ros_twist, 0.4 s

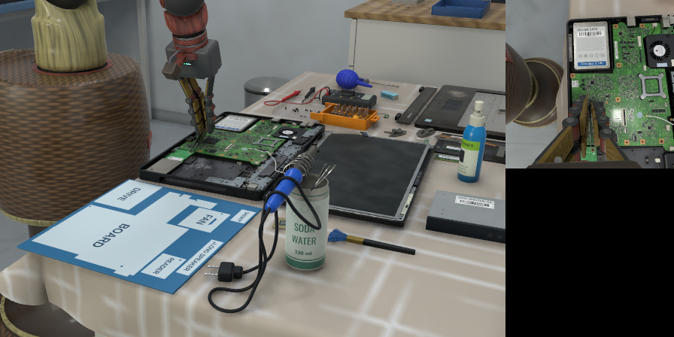R 351 -236 51, 12 27 -96, 92 -40 0, 5. Base. Camera 416 -1443 457, 2 92 -39, 100 -2 1

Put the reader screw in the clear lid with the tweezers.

twist: {linear: {x: -0.002, y: -0.004, z: 0.001}, angular: {x: 0.00, y: 0.00, z: 0.00}}
gripper: {position: 0.000}
cmd_vel: {linear: {x: 0.000, y: 0.000}, angular: {z: 0.000}}
